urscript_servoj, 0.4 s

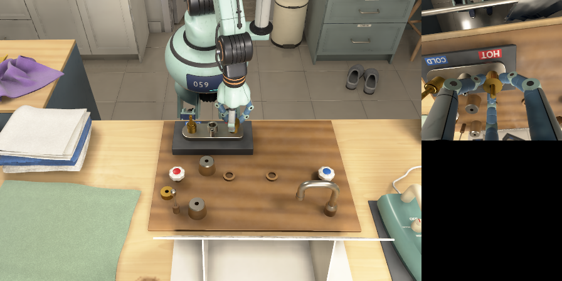R joints -13 18 115 -3 40 -39, 406 95 951, -1 0 -100, 60 80 -1, 29, tips 0 -20 146, 20 11 146, -20 11 146. Torso joints 276. Base. Camera 1221 68 1738, -68 -3 -73, -2 100 -3
servoj([-0.2235, 0.3117, 2.0034, -0.0468, 0.7068, -0.6751])
rq_move(204)
set_thumb([0.000, -0.020, 0.146])
set_index([0.020, 0.011, 0.146])
set_middle([-0.020, 0.011, 0.146])
set_torso([0.276])
set_base([0.000, 0.000, 0.0000])

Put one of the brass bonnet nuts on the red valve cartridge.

servoj([-0.2270, 0.3143, 2.0030, -0.0443, 0.7009, 0.1691])
rq_move(230)
set_thumb([0.000, -0.004, 0.139])
set_index([-0.001, 0.000, 0.134])
set_middle([0.001, 0.000, 0.134])
set_base([0.000, 0.000, 0.0001])
